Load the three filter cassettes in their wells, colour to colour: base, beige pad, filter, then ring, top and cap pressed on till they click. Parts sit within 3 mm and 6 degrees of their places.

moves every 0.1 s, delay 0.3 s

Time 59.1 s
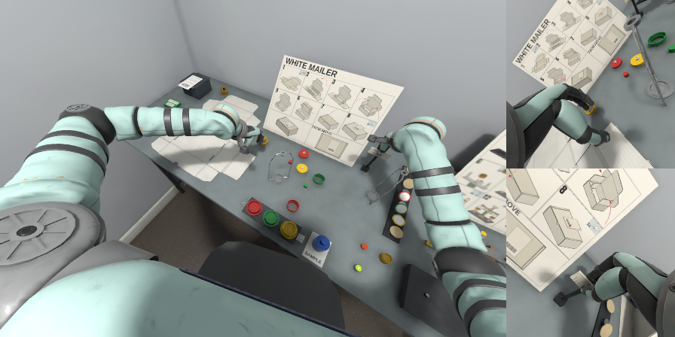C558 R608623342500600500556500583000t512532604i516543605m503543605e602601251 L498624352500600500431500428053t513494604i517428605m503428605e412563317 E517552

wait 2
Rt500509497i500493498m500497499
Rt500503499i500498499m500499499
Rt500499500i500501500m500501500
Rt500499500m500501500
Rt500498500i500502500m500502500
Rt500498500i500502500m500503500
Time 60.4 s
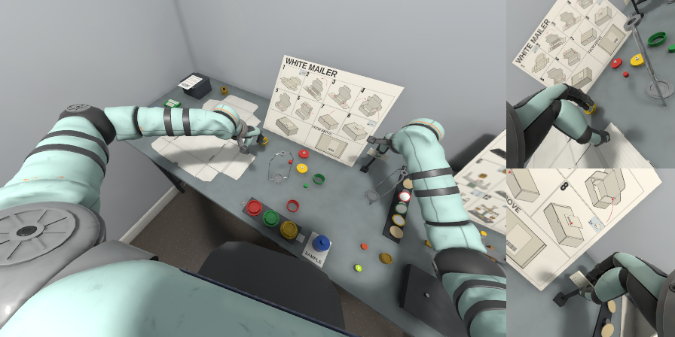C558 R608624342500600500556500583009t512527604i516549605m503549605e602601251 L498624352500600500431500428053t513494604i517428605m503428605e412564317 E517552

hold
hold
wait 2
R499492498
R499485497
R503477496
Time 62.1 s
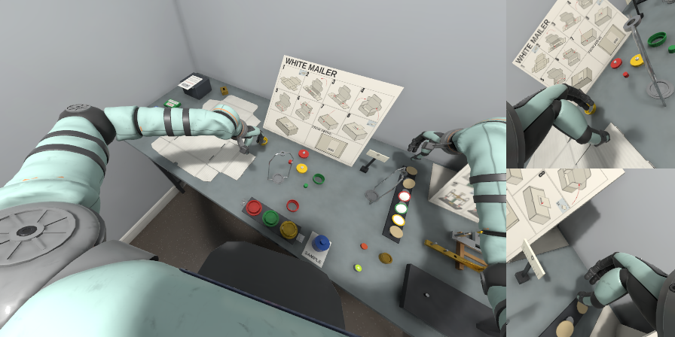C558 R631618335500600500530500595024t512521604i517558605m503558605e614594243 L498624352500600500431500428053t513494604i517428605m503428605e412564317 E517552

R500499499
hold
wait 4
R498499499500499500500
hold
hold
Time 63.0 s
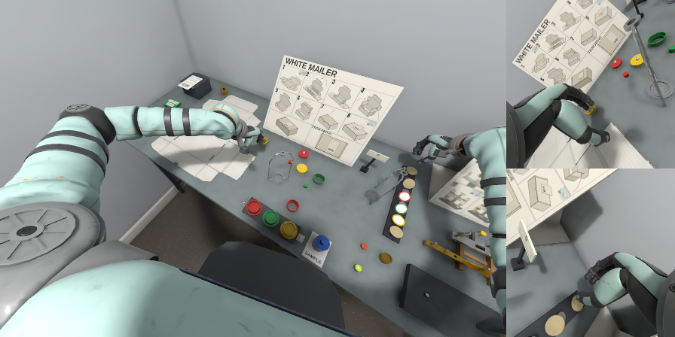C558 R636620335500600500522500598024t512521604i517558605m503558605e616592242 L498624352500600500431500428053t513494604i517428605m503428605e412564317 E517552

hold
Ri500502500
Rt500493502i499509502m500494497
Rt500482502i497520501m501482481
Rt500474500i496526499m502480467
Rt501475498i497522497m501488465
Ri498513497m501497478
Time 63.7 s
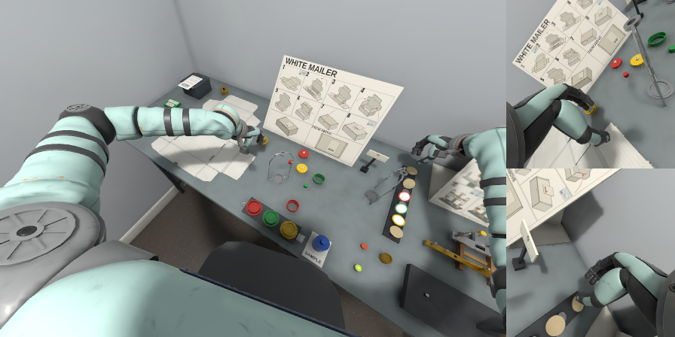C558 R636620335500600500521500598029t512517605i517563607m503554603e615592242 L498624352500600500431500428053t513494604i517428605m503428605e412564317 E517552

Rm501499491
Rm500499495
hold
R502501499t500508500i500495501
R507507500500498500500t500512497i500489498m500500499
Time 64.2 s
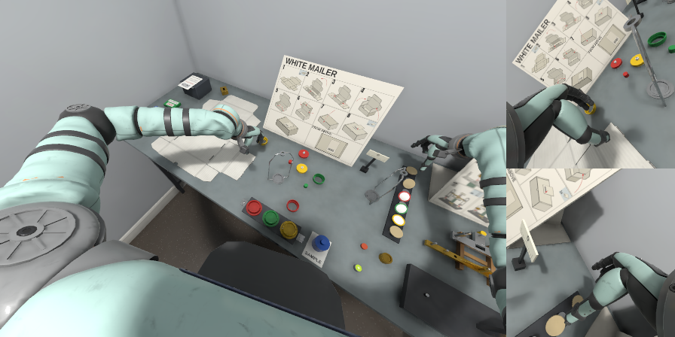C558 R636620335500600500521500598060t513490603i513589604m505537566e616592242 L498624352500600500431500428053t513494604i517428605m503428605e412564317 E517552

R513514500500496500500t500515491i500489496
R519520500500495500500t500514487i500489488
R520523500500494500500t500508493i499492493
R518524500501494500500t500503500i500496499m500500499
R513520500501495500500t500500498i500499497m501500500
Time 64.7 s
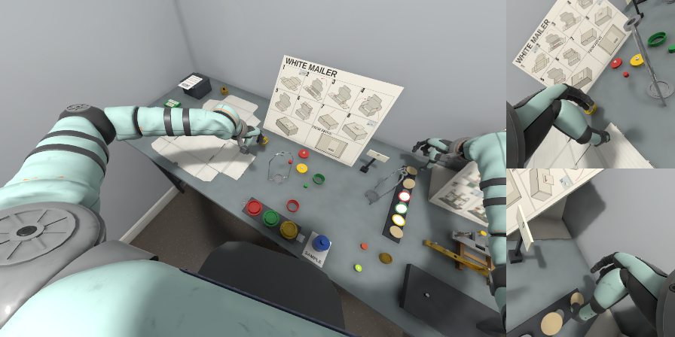C558 R640625335500600500517500599040t513504599i513577602m505537563e615592243 L498624352500600500431500428053t513494604i517428605m503428605e412564317 E517552

R507515499500497499500t500500499i500500499m501500500
R502508499500498499500t499503499i500497498m500500499
Rt500500498i500498496m499500500
Rt500501499i500499499
Rt500504498i500497499m500500498
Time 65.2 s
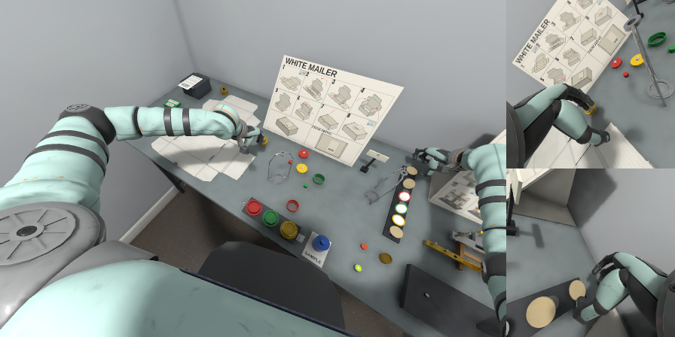C558 R648637335500600500508500600032t513509593i513571595m506537562e614591247 L498624352500600500431500428053t513494604i517428605m503428605e412563317 E517552

Rt500499500i500501500m500500501
Rt500502500i500498499m500500499
Rt500498499i500501498m500500501
hold
R500497499
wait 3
R499509499
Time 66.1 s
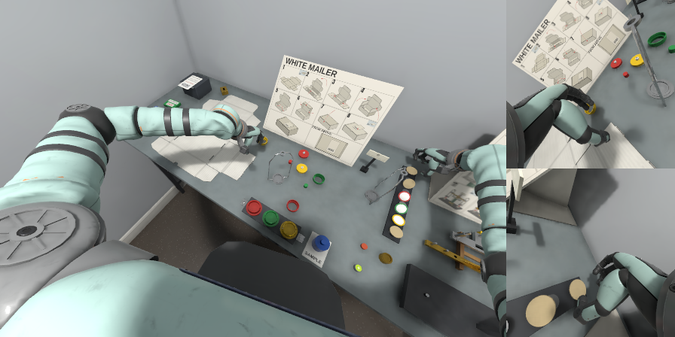C558 R648637335500600500507500600030t513510591i513568591m505537562e614591247 L498624352500600500431500428053t513494604i517428605m503428605e412564317 E517552

R500518500
R500516500
R499510500
R499505499
R499502499
hold
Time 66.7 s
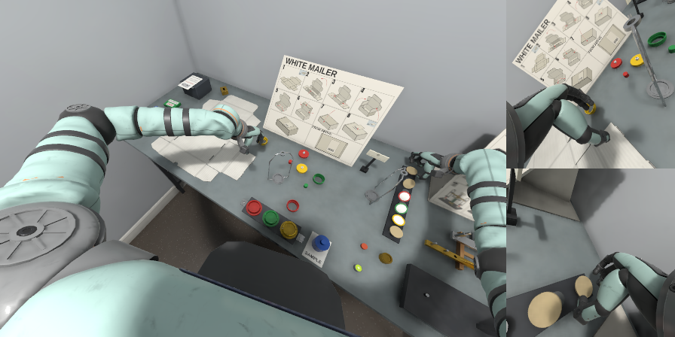C558 R648643336500600500507500600030t513510591i513568591m505537562e612591249 L498624352500600500431500428053t513494604i517428605m503428605e412564317 E517552

hold
Rt500502500i500497500
Rt500505500i500495500
hold
Rt501505500i501495500
Ri501495500
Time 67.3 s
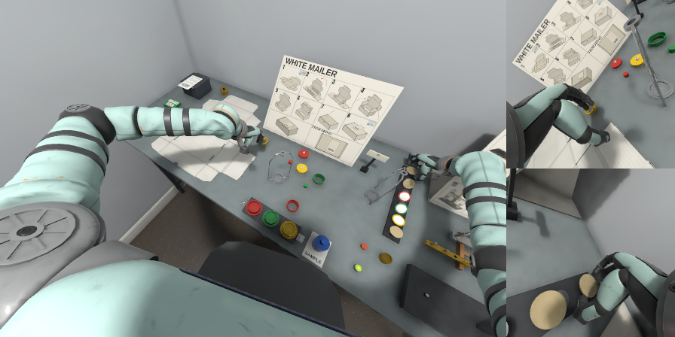C558 R648645336500600500507500600028t513511591i513567591m505537562e611592250 L498624352500600500431500428053t513494604i517428605m503428605e412563317 E517552

Ri501495500
Ri500499500
Rt499499499i500499499
Rt499501499i500497499m500500498
Rm500500497
Rt500504500i500496500
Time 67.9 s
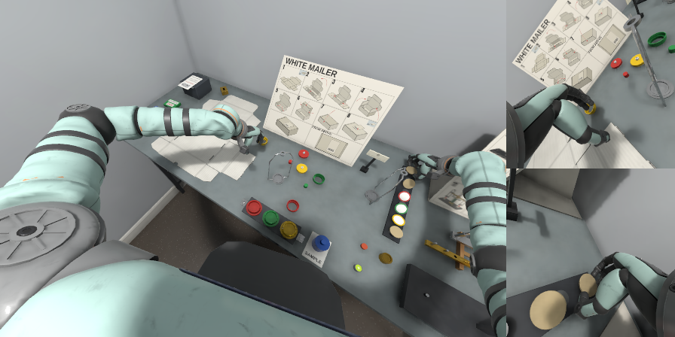C558 R648645336500600500507500600020t514516591i514561592m505537562e612592250 L498624352500600500431500428053t513494604i517428605m503428605e412564317 E517552

Rt501504499i501496499m500500497
Rt501505499i501495499
R499498499m500500497
R499494499t500504499
R499488499m500500497
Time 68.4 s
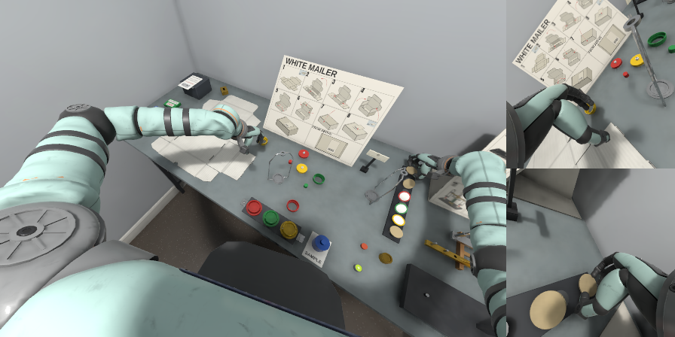C558 R648645336500600500507500600019t513516591i514560591m505537559e612591250 L498624352500600500431500428053t513494604i517428605m503428605e412564317 E517552

R498479499500499500500
R497471499500498501500
R492463500500497502500m500501498
R487457502500496502500
R478457504500496502500
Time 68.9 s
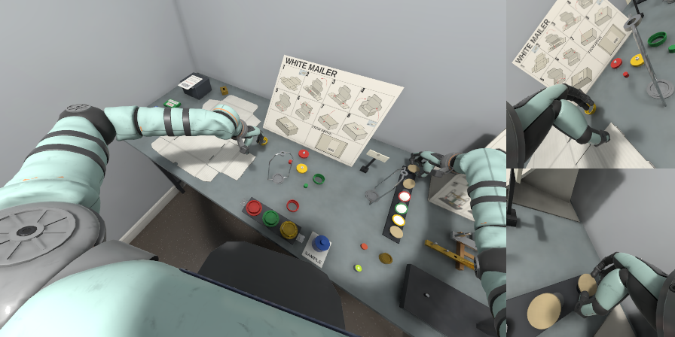C558 R648640336500600500507500600019t514517591i514560592m505537555e613591249 L498624352500600500431500428053t513494604i517428605m503428605e412563317 E517552

R468460507499496502500
R459469509499495502500
R452479510500495502500
R449489510500496502500
R448495508500496502500
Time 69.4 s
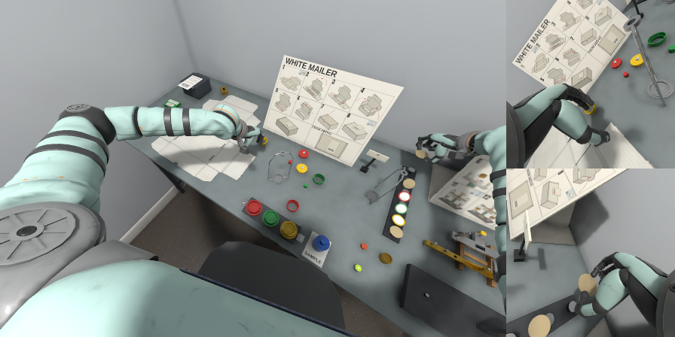C558 R638620338497600500500500600019t514517591i514560592m505538553e616588248 L498624352500600500431500428053t513494604i517428605m503428605e412564317 E517552

R447498503500495502500e486512507
R448498497500495502500
R449498489499496502500
R450499482499496503500
R453500476500495503500
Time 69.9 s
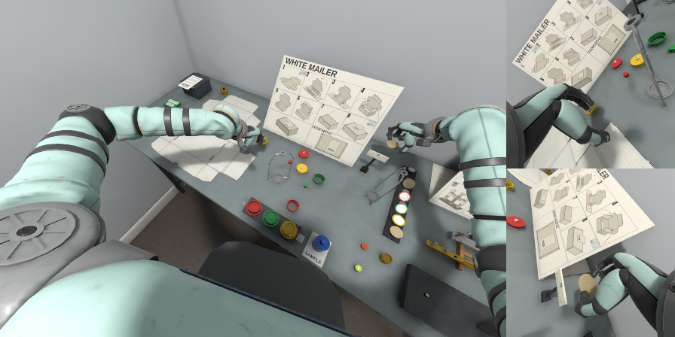C558 R611614343495600499491501600019t514517591i514560592m505538553e611592250 L498624352500600500431500428053t513494604i517428605m503428605e412564317 E517552

R455502472500495502500
R457506471499495502500
R459511473499496502500e489517487
R466519477499496502500e486519486
R475524483499496502500
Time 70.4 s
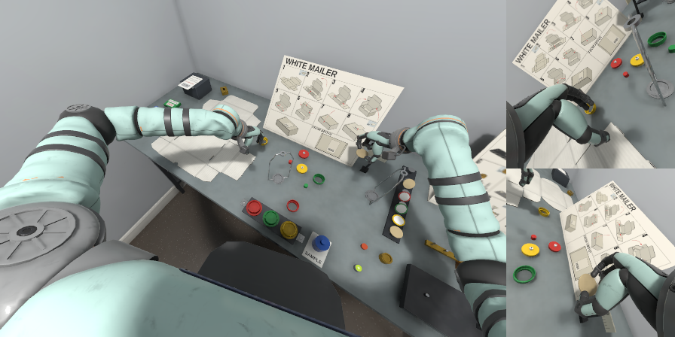C558 R584615333492600498483500599019t514517591i514560592m505538553e608599245 L498624352500600500431500428053t513494604i517428605m503428605e412564317 E517552

R485523490
R494518495500498501500
R499510498
R500503499
hold
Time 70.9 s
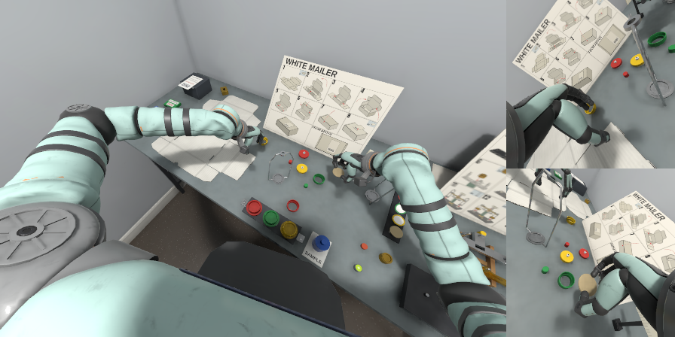C558 R568625323489599496477501597019t514517591i514560592m505538553e602608237 L499624352500600500431500428053t513494604i517428605m503428605e412564317 E517552

hold
R500497499 L500498499
R500492499e510486501 L500492499e500498498
R500483499e520467502 L500483499e500495494
R500476499e521456502 L500476498e500491492
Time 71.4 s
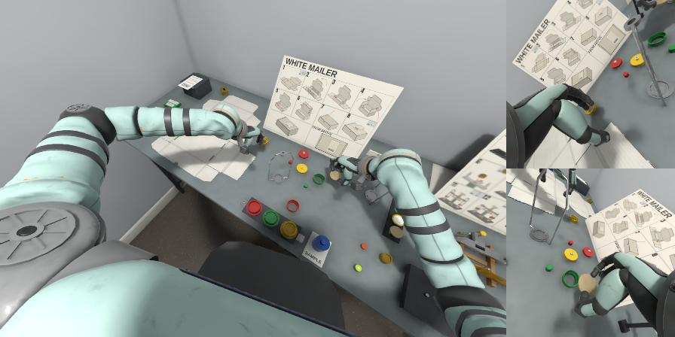C558 R567628322489599496476501597019t514517591i514560592m505538553e602609236 L499624352500600500431500428053t513494604i517428605m503428605e412564317 E517552

R500475498e518455502 L499475498e501489492
R500476498e515457502 L500477498e501489493
R500481499e511461502 L500482499e502491493
R500490500e508469501 L500490500e503496494
R500497500e506482502 Le502502496
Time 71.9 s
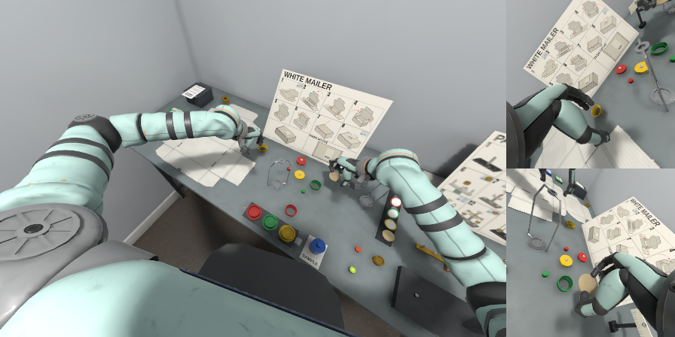C556 R568627326489599496476501597019t514517591i514560592m505538553e611601241 L500623356500600500430500428053t513494604i517428605m503428605e413569318 E517552

L500500499
hold
hold
hold
R491501494500499501500
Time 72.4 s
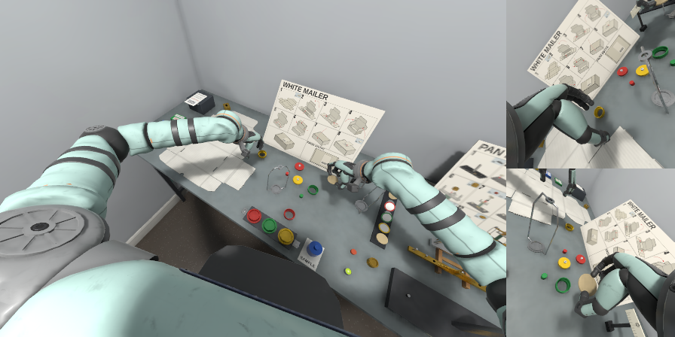C555 R569630328489599496476501597019t514517591i514560592m505538553e616594243 L500626358500600500430500428053t513494604i517428605m503428605e414573318 E517552

R480505488500498501500
R470508483500497501500
R463511479500496501500
R458513477500495502500
R454514475499495502500
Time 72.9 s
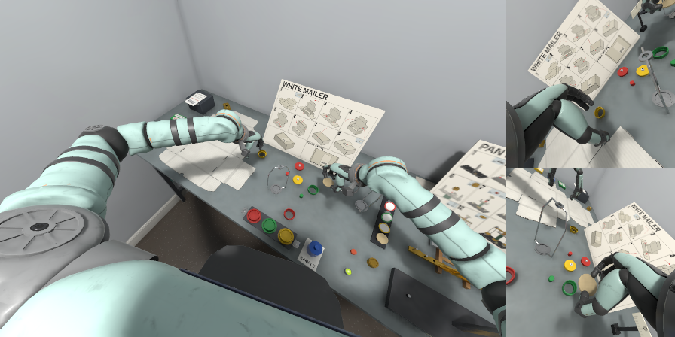C555 R563632325488599496474501597019t514517591i514560592m505538553e615595243 L500626358500600500430500428053t513494604i517428605m503428605e414573318 E517552

R453514474499495502500
R453515474500495502500
R454516474500495502500
R455515474499495502500
R459515477499495502500
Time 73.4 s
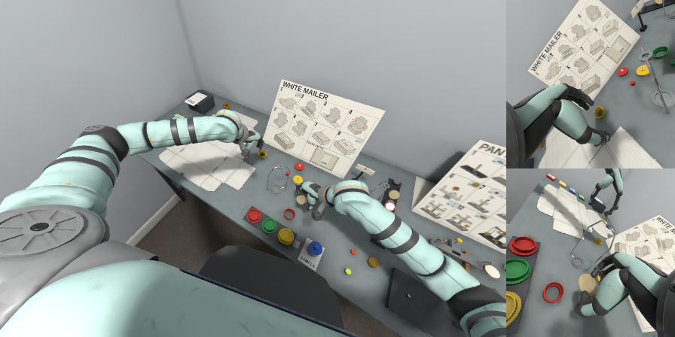C555 R539640312485599494465501594019t514517591i514560592m505538553e607605241 L500626358500600500430500428053t513494604i517428605m503428605e414573318 E517552

R465515480500496502500
R474513485500497502500
R484510490500498501500
R493505495
R498501498500499501500
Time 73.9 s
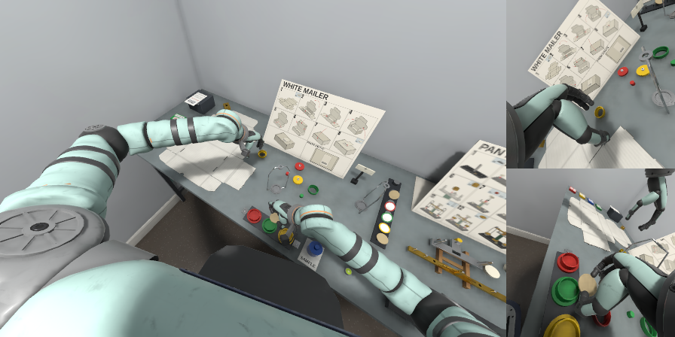C555 R517650300483598492458500591019t514517591i514560592m505538553e593616237 L501626358500600500430500428053t513494604i517428605m503428605e415573318 E517552

hold
R501498499500500500500
hold
hold
hold
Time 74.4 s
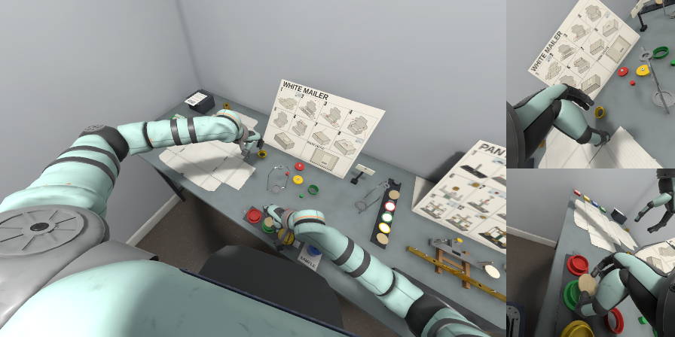C555 R514652298482598491456500590019t514517591i514560592m505538553e591617236 L501626358500600500430500428053t513494604i517428605m503428605e414573318 E517552

hold
R501499499
R501500499
hold
R501499499
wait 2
R500504499498500504500
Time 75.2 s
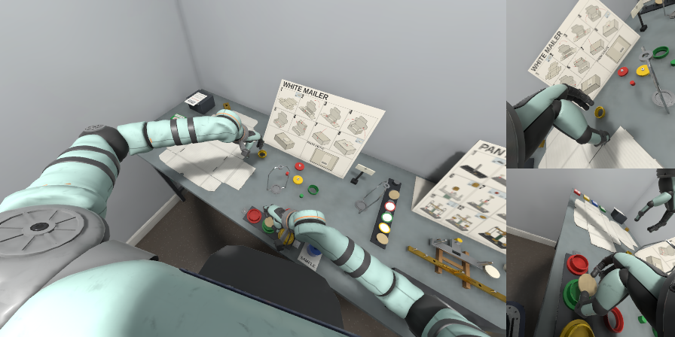C555 R514652298482598491456500590019t514517591i514560592m505538553e591617236 L501626358500600500430500428053t513494604i517428605m503428605e414573318 E517552

R500509498497500507500
R500509498498500505500
R500508499
R500506499
R500503499
R502501500
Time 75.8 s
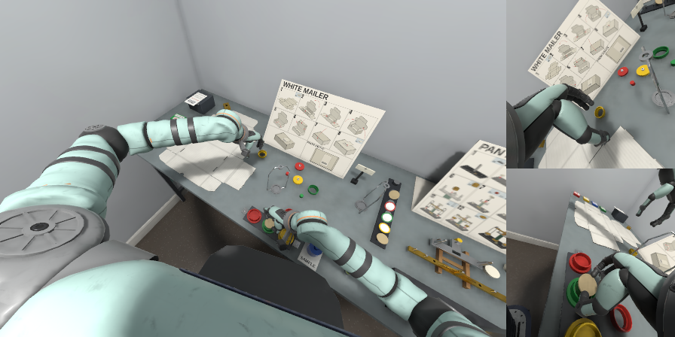C555 R514655298476596488456500590019t514517591i514560592m505538553e592617235 L501626358500600500430500428053t513494604i517428605m503428605e414573318 E517552

R503500501t500502499i500495498
Rt500501500i500498500
Rt500499500i500501500
Rt500498500i500502500
Rt500497500i500503500
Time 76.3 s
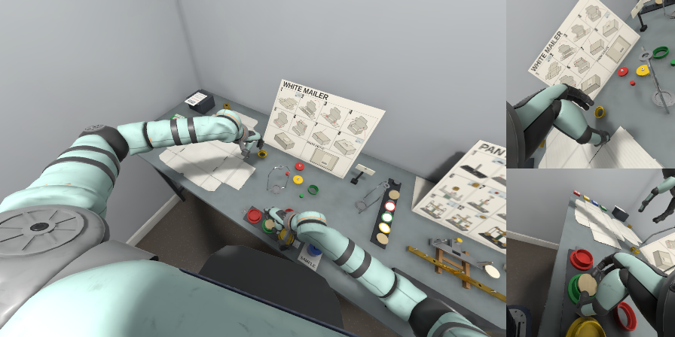C555 R515658298475596488456500590019t514517591i514560592m505538553e592617234 L501626358500600500430500428053t513494604i517428605m503428605e415573318 E517552

Rt499495500i499506500m500499502
Rt499495500i499507500m500499505
Rm500498506
Rm500499506
Rm500500505
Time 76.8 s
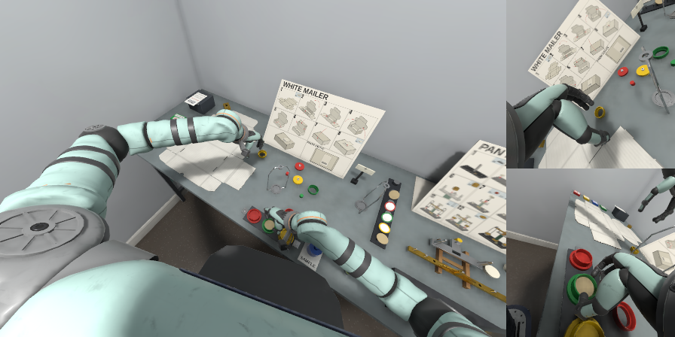C555 R515658299475596488456500590024t514514591i514563592m505538553e592617234 L501626358500600500430500428053t513494604i517428605m503428605e414573318 E517552

hold
hold
R502489499
R506479498
R517477496501499498500
